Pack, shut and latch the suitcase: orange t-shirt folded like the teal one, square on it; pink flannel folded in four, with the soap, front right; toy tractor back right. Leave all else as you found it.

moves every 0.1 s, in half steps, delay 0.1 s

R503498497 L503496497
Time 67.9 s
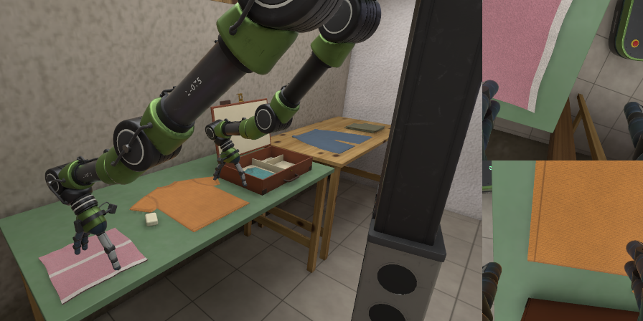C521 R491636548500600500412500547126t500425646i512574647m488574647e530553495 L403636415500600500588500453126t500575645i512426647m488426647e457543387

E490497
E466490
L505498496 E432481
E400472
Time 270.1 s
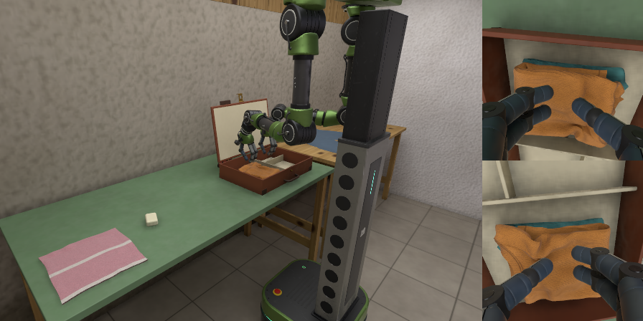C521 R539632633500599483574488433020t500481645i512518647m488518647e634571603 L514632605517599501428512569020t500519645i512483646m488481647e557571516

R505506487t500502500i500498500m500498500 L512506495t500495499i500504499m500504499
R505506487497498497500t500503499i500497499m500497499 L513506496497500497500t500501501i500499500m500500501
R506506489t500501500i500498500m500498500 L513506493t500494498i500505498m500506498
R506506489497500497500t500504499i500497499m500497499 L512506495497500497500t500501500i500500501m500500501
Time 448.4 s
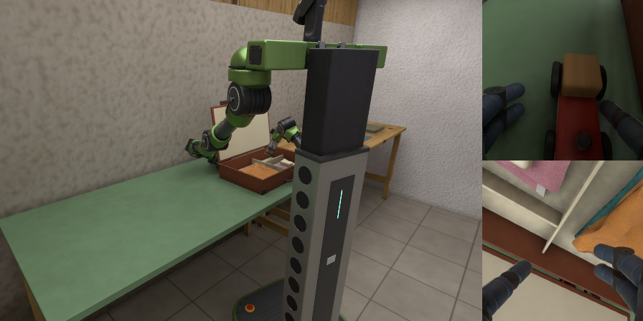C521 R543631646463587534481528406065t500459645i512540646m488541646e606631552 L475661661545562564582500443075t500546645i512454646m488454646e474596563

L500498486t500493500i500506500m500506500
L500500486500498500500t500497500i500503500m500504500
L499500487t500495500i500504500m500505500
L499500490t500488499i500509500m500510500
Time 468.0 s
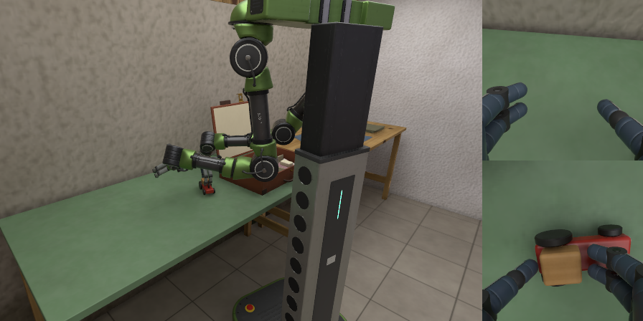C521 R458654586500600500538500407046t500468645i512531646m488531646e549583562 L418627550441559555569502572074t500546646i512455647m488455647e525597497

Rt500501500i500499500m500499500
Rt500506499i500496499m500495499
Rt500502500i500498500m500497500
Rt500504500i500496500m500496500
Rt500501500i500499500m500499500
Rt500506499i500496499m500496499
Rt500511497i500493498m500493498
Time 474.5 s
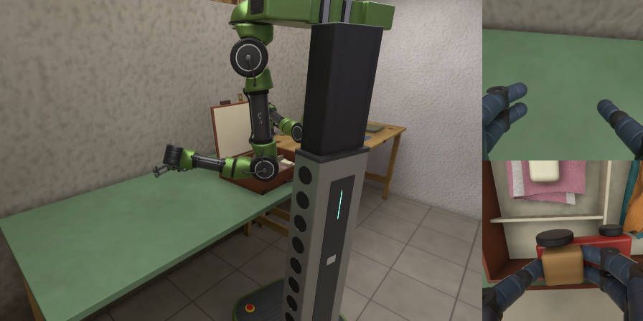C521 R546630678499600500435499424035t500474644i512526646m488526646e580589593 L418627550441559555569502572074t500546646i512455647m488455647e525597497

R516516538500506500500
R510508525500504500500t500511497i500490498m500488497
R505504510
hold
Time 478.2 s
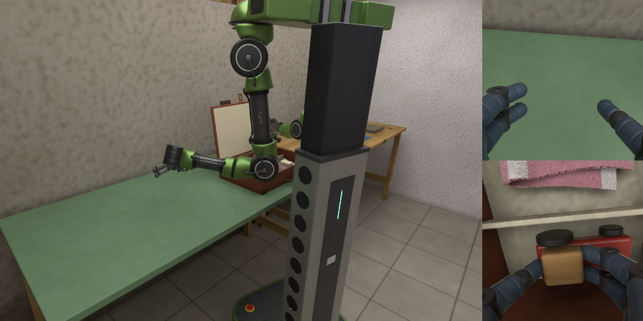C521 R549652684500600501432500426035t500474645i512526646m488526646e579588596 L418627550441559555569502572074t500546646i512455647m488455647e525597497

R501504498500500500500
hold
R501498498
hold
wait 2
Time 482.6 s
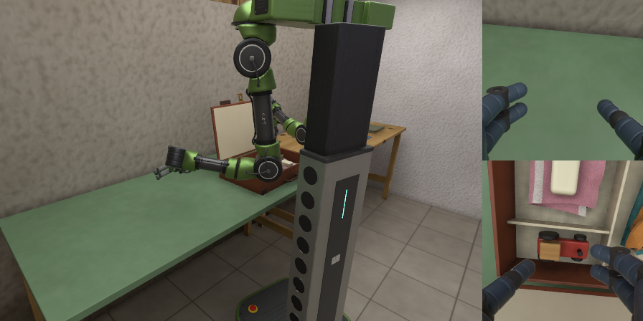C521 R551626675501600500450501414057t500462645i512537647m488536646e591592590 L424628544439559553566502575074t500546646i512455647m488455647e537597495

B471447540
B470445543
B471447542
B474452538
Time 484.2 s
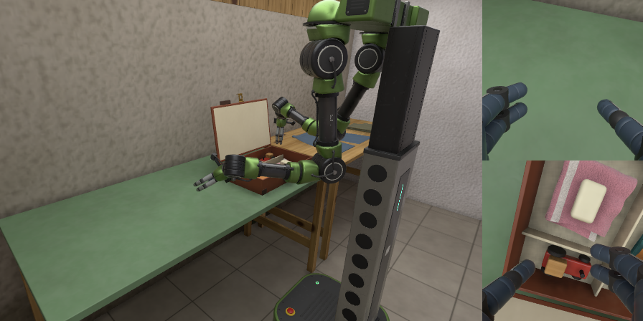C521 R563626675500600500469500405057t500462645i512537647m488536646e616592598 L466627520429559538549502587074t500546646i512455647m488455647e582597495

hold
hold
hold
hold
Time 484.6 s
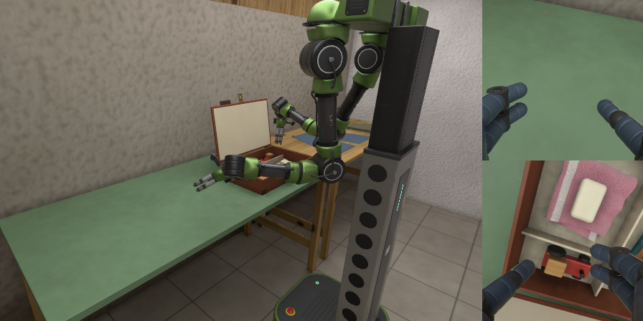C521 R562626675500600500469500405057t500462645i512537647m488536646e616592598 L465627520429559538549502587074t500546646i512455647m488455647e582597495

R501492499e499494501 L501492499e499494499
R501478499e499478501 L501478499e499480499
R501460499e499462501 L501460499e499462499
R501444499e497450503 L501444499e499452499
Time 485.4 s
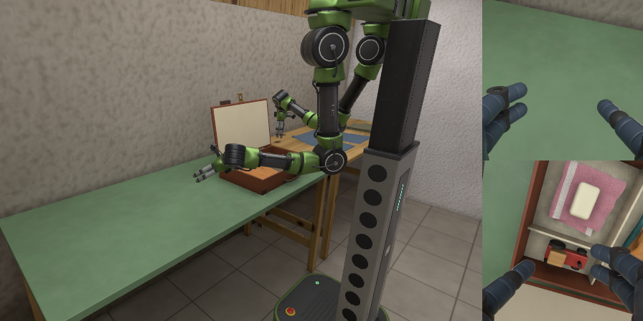C521 R562613675500600500469500405057t500462645i512537647m488536646e616580599 L465615520429559538549502587074t500546646i512455647m488455647e582586495

R501468499e501456499 L501468499e500456500
hold
hold
hold
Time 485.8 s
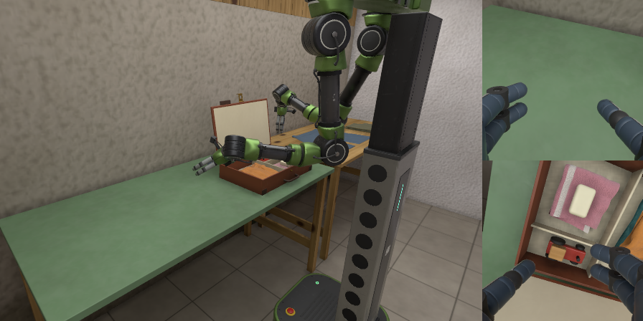C521 R562608675500600500469500405057t500462645i512537647m488536646e616574598 L465610520429559538549502587074t500546646i512455647m488455647e582580495

hold
hold
R499492496500498500500
R493486490500496500500
R484474482500490500500
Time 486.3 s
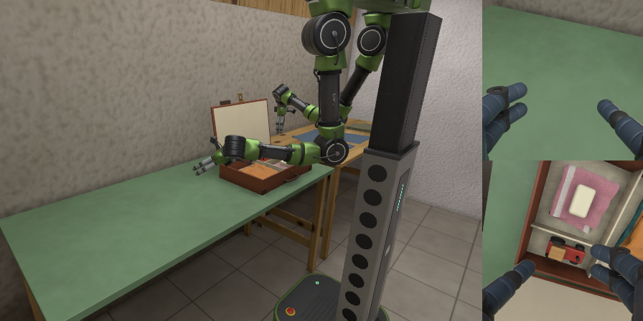C521 R562607674500600500470500405057t500462645i512537647m488536646e616575598 L465610520429559538549502587074t500546646i512455647m488455647e582580495

R473462474500484500500t500501500i500499499m500499500
R464450468500480500500t500500501i500499500m500500501 L501498499
R457444463500476500500t500501501
R453440462500476500500
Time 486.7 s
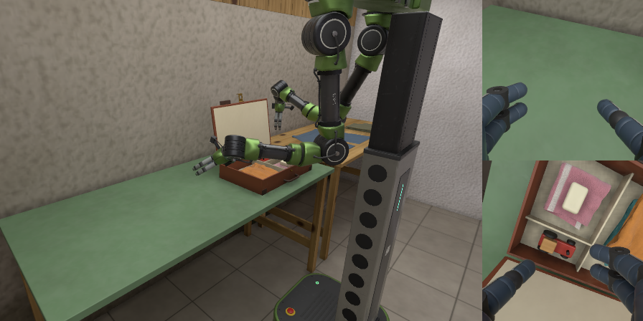C521 R556600669500600501480501402057t500463646i512536647m488537647e613574598 L465610520429559538549502587074t500546646i512455647m488455647e582580495

R452440460500474500500t500501500i500499500m500499500
R450442461499474501500
R449442463499474501500t500501500
R448442464499476501500
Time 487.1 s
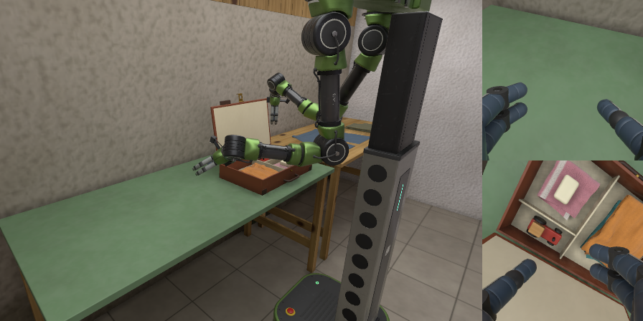C521 R547590663500600500496500400055t500464646i512536647m488536647e608572598 L465610520429559538549502587074t500546646i512455647m488455647e582580495

R446442466500476500500t500501500i500499500m500499500
R446444466500474500500
R446444468500474500500t500501500
R446446468500474500500i500499500m500499500
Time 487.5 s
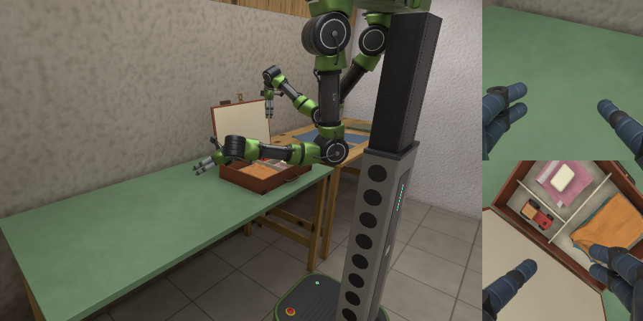C521 R537580657500600501511501401054t500464646i512535647m488535647e602569599 L465610520429559538549502587074t500546646i512455647m488455647e582580495

R446446468500476500500
R445446467499476501500
R443442468499476501500i500499500m500499500
R439440469500476500500
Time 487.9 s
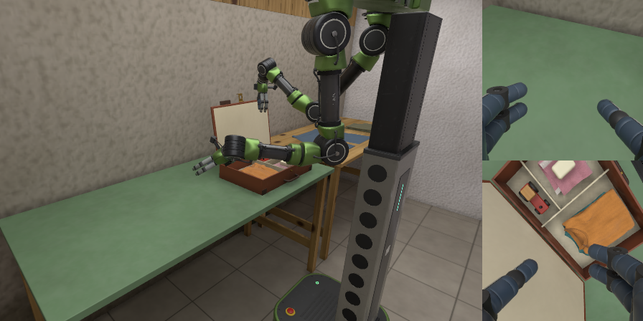C521 R527571651500600500526500403053t500465646i512535647m488535647e594564600 L465610520429559538549502587074t500546646i512455647m488455647e582580495

R436438469500476500500
R433440469500476500500
R432440471499476501500i500499500m500499500
R432444476499476501500
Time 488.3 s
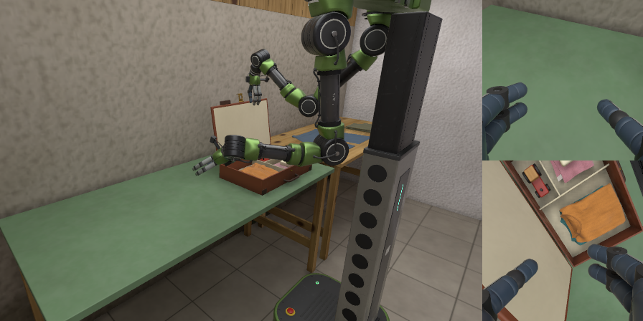C521 R515561646501600500540500408052t500465646i512534647m488534647e584557600 L465610520429559538549502587074t500546646i512455647m488455647e582580495

R431448482500476500500
R434456488501476501500
R437464493501476501500t500501500
R438474501500478503500
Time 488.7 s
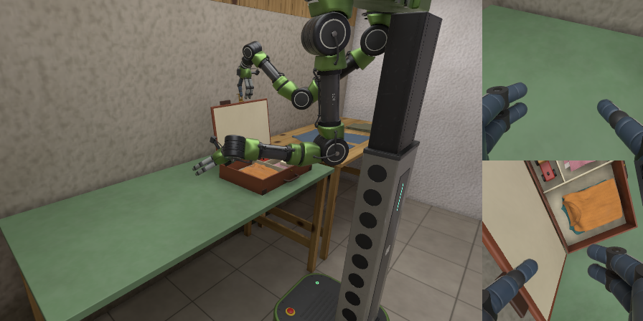C521 R503553644501600500552500415052t500465646i512534647m488534647e576549601 L465610520429559538549502587074t500546646i512455647m488455647e582580495

R436480510499480501500
R434486520499484501500
R432488530501486501500
R434492534501488501500
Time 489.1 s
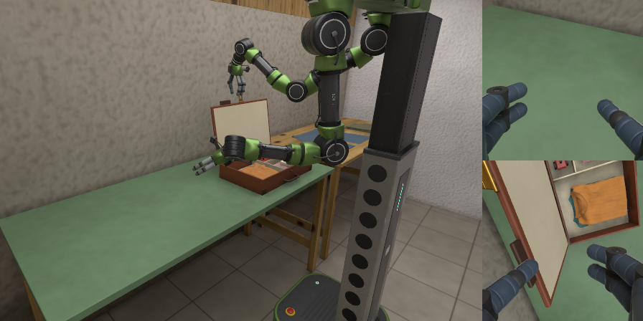C521 R491550647501600500561499421051t500466646i512534647m488534647e569540604 L465610520429559538549502587074t500546646i512455647m488455647e582580495

R441494536501490501500
R456496530500492503500
R471496522500494503500
R487496512
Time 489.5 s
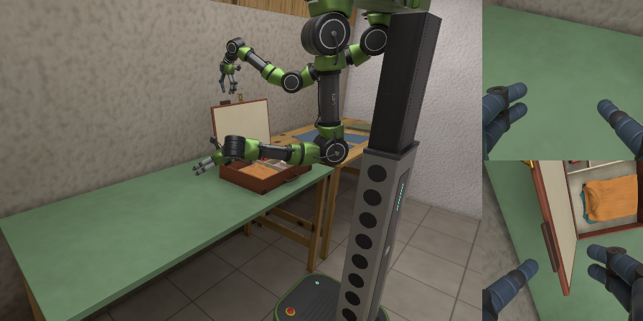C521 R482550652501600500566500424051t500466646i512534647m488534647e565531607 L465610520429559538549502587074t500546646i512455647m488455647e582580495

hold
hold
hold
hold
hold
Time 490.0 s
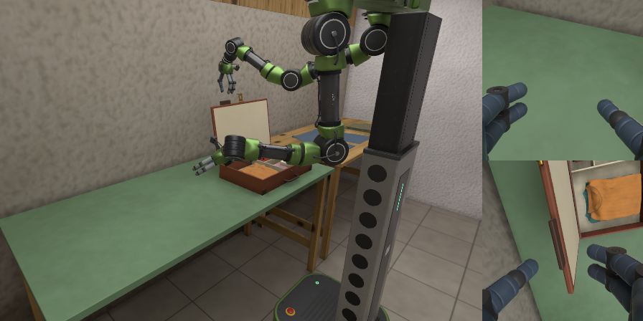C521 R481550653500600500566500425051t500466646i512534647m488534647e564530607 L465610520429559538549502587074t500546646i512455647m488455647e582580495

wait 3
R504500502t500501500i500499500m500499500
hold
R501504504t500505499i500496499m500496499
R500508506499498499500t500504500i500496500
R500512506t500503499i500498499
R500516506497498497500t500507498i500495499m500494499
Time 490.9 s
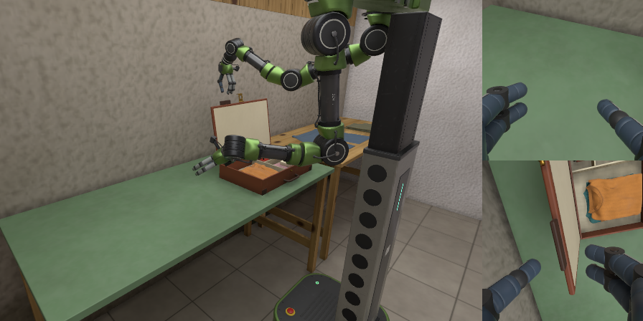C521 R480551653500600500566500425044t500469645i512530646m488531646e564530608 L465610520429559538549502587074t500546646i512455647m488455647e582580495

R500518506t500504500i500495500m500496500
R501520504497500497500t500504501m500496501
R503522503t500502501i500497501m500497501
R503524500499498499500t500504500i500496500m500496500
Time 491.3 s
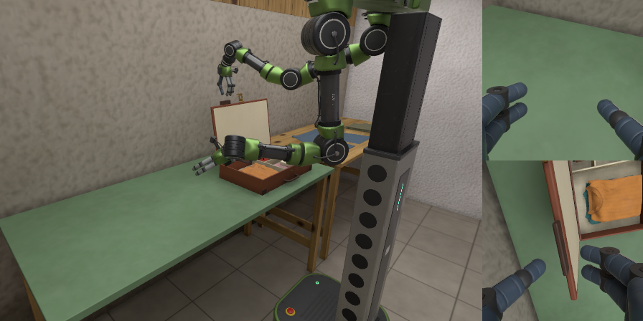C521 R480554654502600498567497426035t500474645i512526646m488526646e564529608 L465610520429559538549502587074t500546646i512455647m488455647e582580495

R504528499t500504500i500495500m500495500
R504528499t500502500i500499500m500498500
R506528497t500506498i500496499m500495499
R506526497t500501500i500499500m500499500
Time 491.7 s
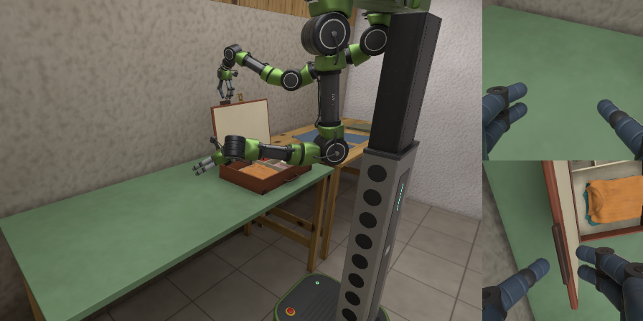C521 R480559654503600498567497426027t500478645i512522646m488522647e565531608 L465610520429559538549502587074t500546646i512455647m488455647e582580495

R506520497t500503499i500497499m500497499
R506514497t500501501i500498500m500498500
R504506499t500502500
Rt500506498i500495499m500495499
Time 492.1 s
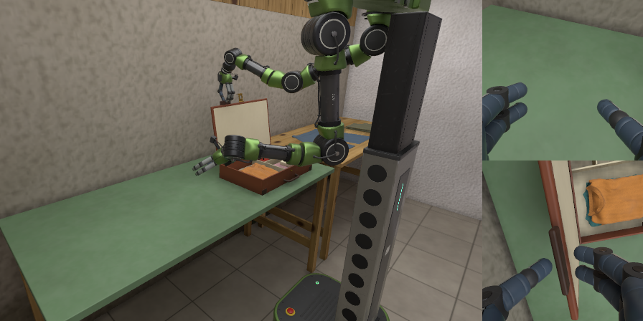C521 R480563654503600498567497426021t500481645i512520646m488519646e566533607 L465610520429559538549502587074t500546646i512455647m488455647e582580495

Rt500501500i500500501m500500501
Rt500503500i500498500m500498500
Rt500507498i500495499m500495499
Rt500512496i500490497m500490497
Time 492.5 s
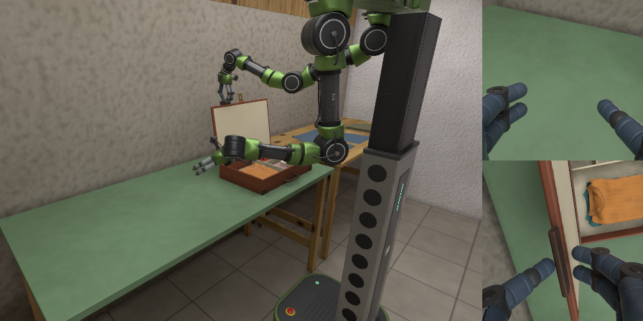C521 R480563654503600498567497426015t500485644i512517646m488516646e566533607 L465610520429559538549502587074t500546646i512455647m488455647e582580495

hold
Rt500509497i500493498m500493498
Rm500493498
Rt500507498i500497499
Rt500506498m500494498
Rt500504499i500499500m500496499
Rt500502499i500500501m500497499
Rt500501500i500501501m500498500
Rt500500501i500501501m500499500
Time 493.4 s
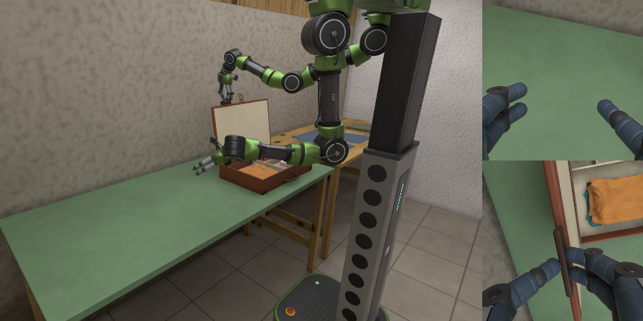C521 R480563654503600498567497426007t500489644i512512646m488513646e566533607 L465610520429559538549502587074t500546646i512455647m488455647e582580495

R504500499t500499501i500502501m500500501
R507498496
R512498492i500501500
R517496486501500501500
R525496480503500503500
R531496474
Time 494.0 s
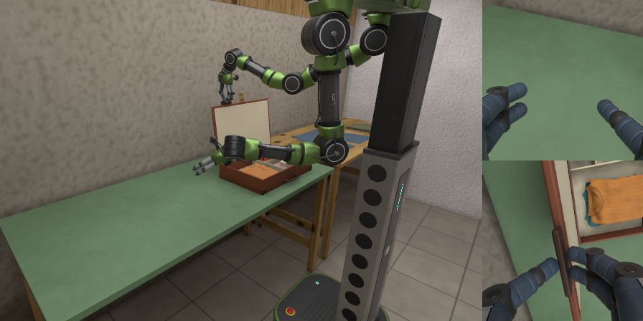C521 R482563652502600498567497426008t500488645i512513646m488513646e568536606 L465610520429559538549502587074t500546646i512455647m488455647e582580495

R535494470503500503500t500500501
R537496469503500503500
R538496467503500503500i500501501
R538498467503500503500t500497500m500502500
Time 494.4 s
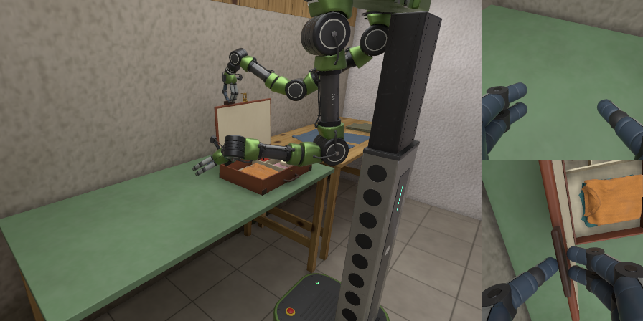C521 R487562648500600500567500426009t500487646i512513646m488513646e572544603 L465610520429559538549502587074t500546646i512455647m488455647e582580495

R537498469503500503500
R526500478t500497499
hold
R507500496500500500500
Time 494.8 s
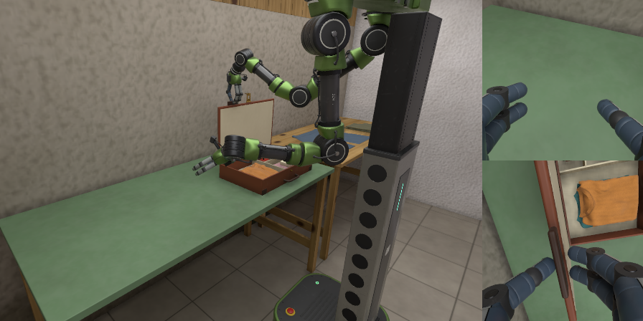C521 R492562643498600502567503426014t500483646i512514647m488514646e575549600 L465610520429559538549502587074t500546646i512455647m488455647e582580495

hold
Rt500501500
Rt500500499i500502500m500501500
R506498497t500501500
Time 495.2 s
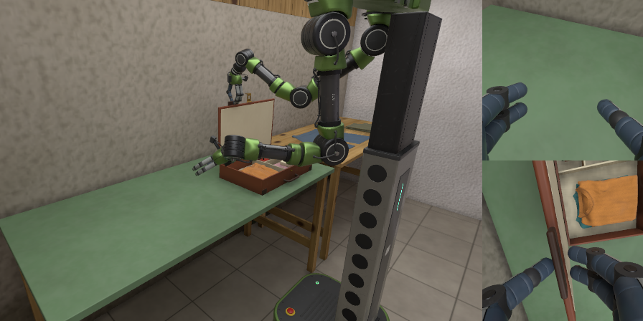C521 R492562643498600502567503426015t500483645i512514647m488515647e575549600 L465610520429559538549502587074t500546646i512455647m488455647e582580495

R510498493501500501500t500500501
R516500488t500500501
R523500481503500503500
R529502476503500503500
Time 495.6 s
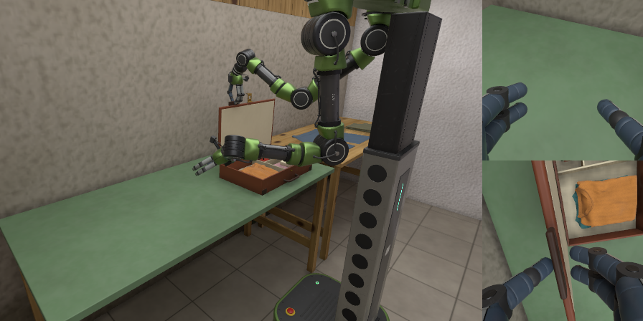C521 R494562641497600503567504426017t500482646i512516647m488515647e577551599 L465610520429559538549502587074t500546646i512455647m488455647e582580495

R537504469504500504500t500501499
R541506465504500504500t500502499
R544508462504500504500
R544508462504500504500
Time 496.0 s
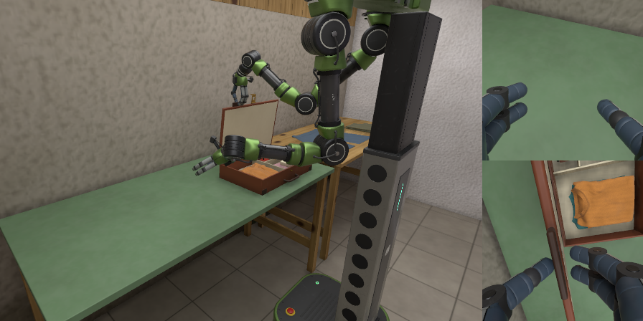C521 R500563635495600505567508426016t500483645i512516647m488516647e582558595 L465610520429559538549502587074t500546646i512455647m488455647e582580495

R542510463504500504500
R542512463504500507500
R542514463504500507500
R542516463505500506500t500499500
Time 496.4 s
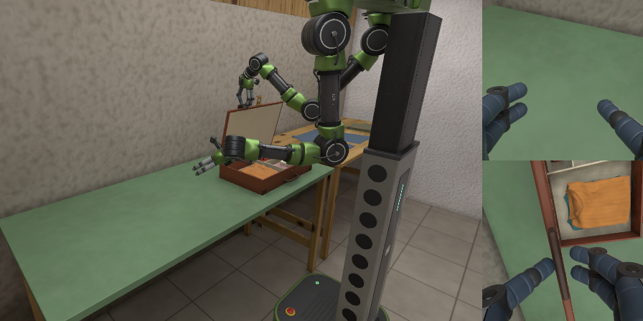C521 R507566629491599508567512427015t500483645i512516647m488516647e590564590 L465610520429559538549502587074t500546646i512455647m488455647e582580495

R542516463505500506500
R541518465505500506500
R542520466505500506500
R541522465505500506500
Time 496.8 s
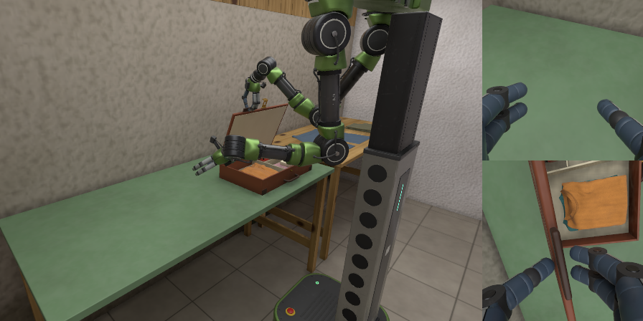C521 R514569623487598512566517427016t500483645i512516647m488516647e598570585 L465610520429559538549502587074t500546646i512455647m488455647e582580495

R539522466505500506500
R539524466505500506500
R538526467505500506500
R538528467505500506500
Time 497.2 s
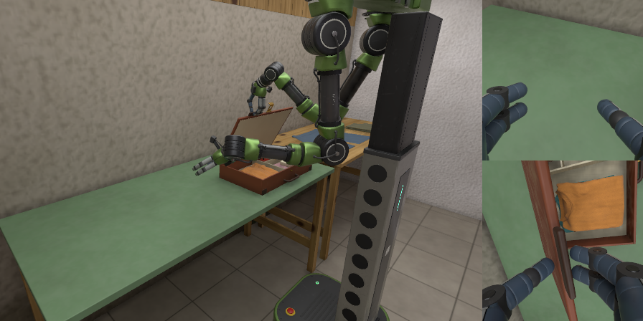C521 R520573617483597515566522428016t500482645i512516647m488516647e608575581 L465610520429559538549502587074t500546646i512455647m488455647e582580495

R538528467505500506500
R537530469505500506500
R535532470505500506500
R535532470505500506500
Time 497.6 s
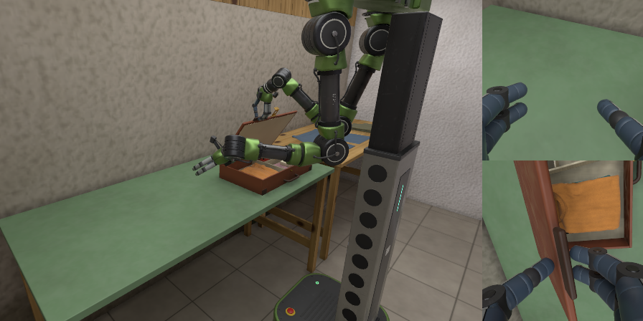C521 R526578611480596518565527429017t500482645i512516647m488516647e619579577 L465610520429559538549502587074t500546646i512455647m488455647e582580495

R534532471505500506500
R529530476504500504500
R525526480504500504500
R519520485
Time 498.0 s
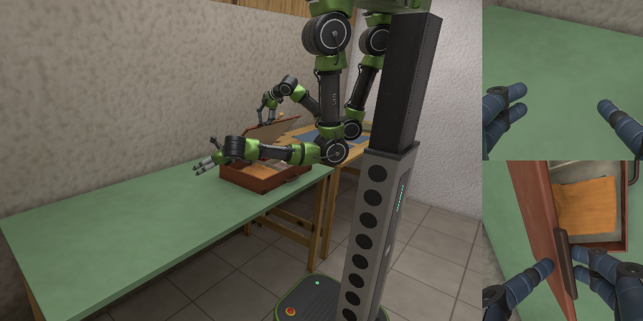C521 R531584607477595521564531430017t500482645i512516647m488517647e629581575 L465610520429559538549502587074t500546646i512455647m488455647e582580495

R515514489
R509508495501500501500
hold
hold
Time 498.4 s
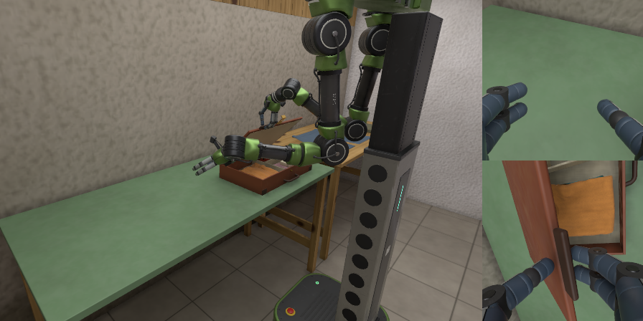C521 R532586606476595522564533430017t500482645i512516647m488517647e632581574 L465610520429559538549502587074t500546646i512455647m488455647e582580495

hold
R504500496m500498499
R506504495500502500500
R510510490501502501500
R516518488i500501500m500499500
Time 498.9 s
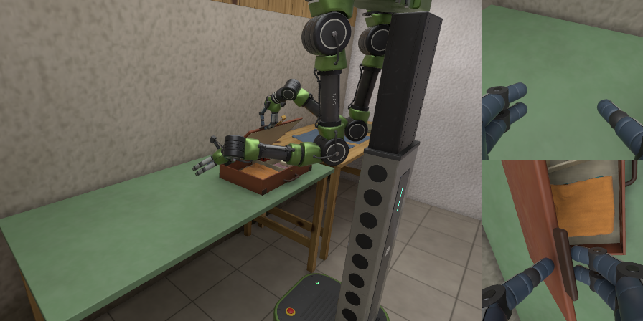C521 R533587605476594522563533430017t500482645i512516647m488516646e633581574 L465610520429559538549502587074t500546646i512455647m488455647e582580495

R522526482503500503500
R525532480504500504500t500499501m500500499
R525538477504500504500t500499500i500501500m500500499
R526540478503500506500t500499500i500501500m500500499
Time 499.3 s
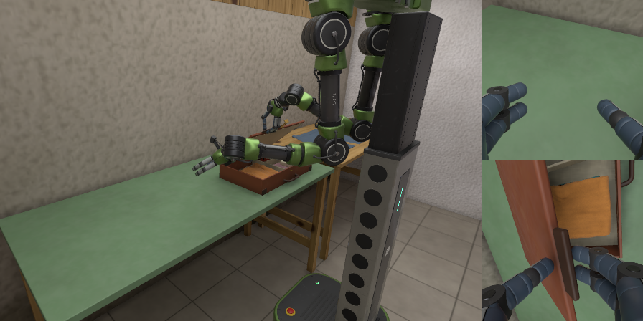C521 R536592602474593524562535430018t500482646i512517647m488518646e641581574 L465610520429559538549502587074t500546646i512455647m488455647e582580495

R525542477503500506500t500499500
R525544480504500504500i500501500m500500499
R523544478504500504500t500499500
R523546481504500504500t500498500i500502500m500500499
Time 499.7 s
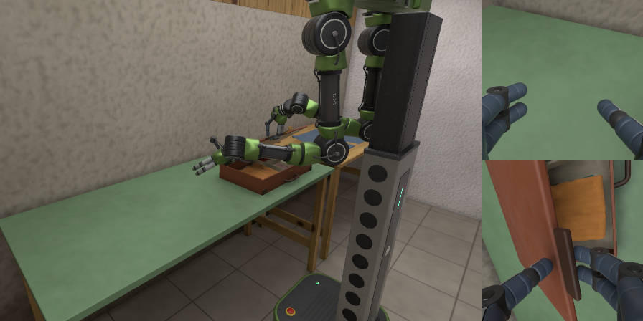C521 R540600598472592527561539431021t500481646i512518647m488520646e649581574 L465610520429559538549502587074t500546646i512455647m488455647e582580495

R521546481504500504500m500499500
R519546482504500504500m500500501
R519548482504500504500t500499500
R519548485505500506500t500498500i500501500m500499500
